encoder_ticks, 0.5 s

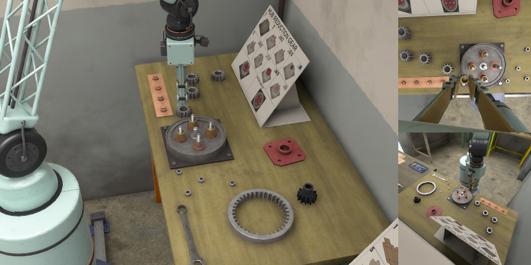R joints 63 20 127 2 32 34, 286 -498 942, 2 0 -100, -99 17 -2, 26. Torso joints 29. Camera -1043 -289 1938, 74 -15 -65, -21 -98 -1
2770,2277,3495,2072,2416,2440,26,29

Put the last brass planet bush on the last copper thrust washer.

2896,2269,3519,2045,2404,2337,23,29
